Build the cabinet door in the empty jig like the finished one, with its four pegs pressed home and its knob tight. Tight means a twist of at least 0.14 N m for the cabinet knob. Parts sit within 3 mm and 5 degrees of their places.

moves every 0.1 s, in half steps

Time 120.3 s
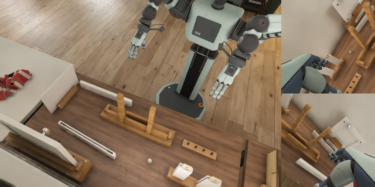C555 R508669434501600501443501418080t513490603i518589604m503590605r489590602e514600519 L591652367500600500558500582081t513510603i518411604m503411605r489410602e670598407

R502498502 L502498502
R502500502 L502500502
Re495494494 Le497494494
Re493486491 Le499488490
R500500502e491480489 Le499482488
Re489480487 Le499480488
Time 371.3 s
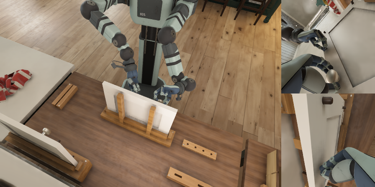C555 R506682377536502407500600502000t511534604i519539604m505541605r491535551e445628466 L535684367459500409586534461033t512483604i520438605m505438605r492464547e544644442

L500498502532500571500m501498500r500502507
L500498502532500573500r500501505
Rt501503499 L498498502532500573500r500500504
L498498502533500575500
Ri501502500 L498500504534500575500
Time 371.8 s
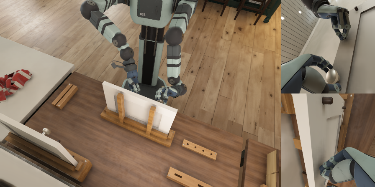C555 R506682377536502407500600502000t511534604i520539604m505541605r491535551e445628466 L534684367459500409543588481037t512486604i520436605m505436605r492466555e552642438

L500500504534500575500
L500498502533500575500
L498498502533500575500
L498498502533500575500
L498498502534500575500
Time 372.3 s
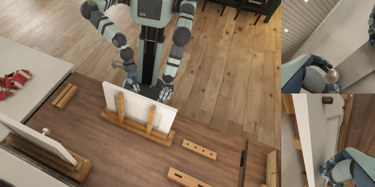C555 R506683377536502407500600502000t511534604i519538604m505541605r491535551e445628466 L534684367459500409475596512037t512486604i520436605m506436605r492466555e561639435

L500498502532500573500
L500498504532500573500
L500500502532500571500
L498498502530500569500
L498498502529500565500
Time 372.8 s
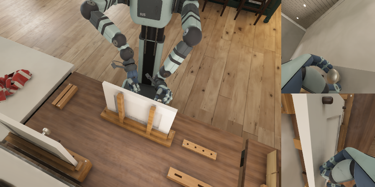C555 R506683377536502407500600502000t511534604i520538604m505541605r491535551e445628466 L534684367459500409422552535037t512486604i520436605m506436605r492466555e573638433

L500498502527502561500
Rt500503499 L500498502519502548500
L500498502514500533500
L498498502508500515500
hold
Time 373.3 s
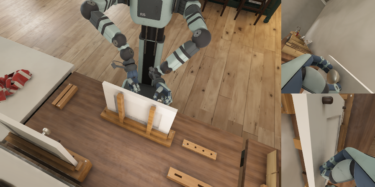C555 R506683377536502407500600502000t511534604i520538604m505541605r491535551e445628466 L534683367458500409410513541037t512486604i520436605m506436605r492466555e584640434

L498500502500500500500
hold
hold
Lt500498500i499502500m500502500
Lt500495500i499505500m500505500
Lm500505500
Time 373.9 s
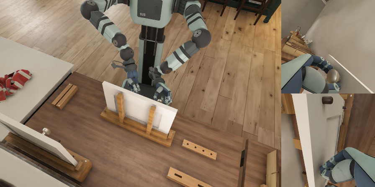C555 R506683377536502407500600502000t511534604i520538604m505541605r491535551e445628466 L534683367458500409410513541031t512483604i520439605m505439605r492466555e584640434

Lt500496500i500505500m500505500
Lt500496500i500505500m500505500
L500498502498500498500t500501500i501500500m500505500
L498498502498500496500t501494499i500503499m500503499
L498498502497500494500t501486496i499506498m499505497r500500498
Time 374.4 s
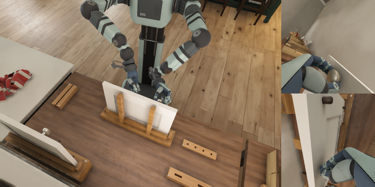C555 R506683377536502407500600502000t511534604i520538604m505541605r491535551e445628466 L534683367458500409410514541027t513482604i520442605m506443606r492466555e583640434

L498498502497500492500t501482496i499508498m499507497
L498498502494500487500t501484496r500500497
L500498504489500475500t501483496i499509498m500508497
L500500504484500462500m500509497r500500498
L500500502476500446500t501483495r500500498
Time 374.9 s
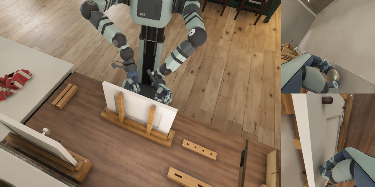C555 R506683377536502407500600502000t511534604i520538604m505541605r491535551e445628466 L534684367458500409416539538024t513479604i520442605m505443605r492466552e578638433

L498500502471500435500r500500498
L498498502468500427500t500481494i499510497r500500498
L498500502467500425500r500500498
L500500502467500423500r500499498
L500500504465500421500
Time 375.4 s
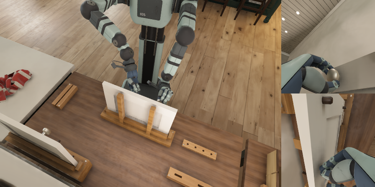C555 R506683378536502407500600502000t511534604i520538604m505541605r491535551e445628466 L534684367458501409463591518024t513479604i520442605m505443605r492466548e563638435

L500500502465500421500
L500500502465500421500m500510496r500499499
L500500502465498421500t499483495
L498500504465498421500
L500500504465500421500
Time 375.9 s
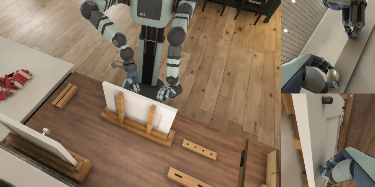C555 R506683378536502407500600502000t511534604i520538604m505541605r491535551e445628466 L534684367459500409534593485024t512479604i520442605m505443605r492464547e554641437

Rt501504499 L500500502467500421500
L500500502467500421500
L500500502465500421500
L500500502465500423500
Ri500502500 L500500502468498429500
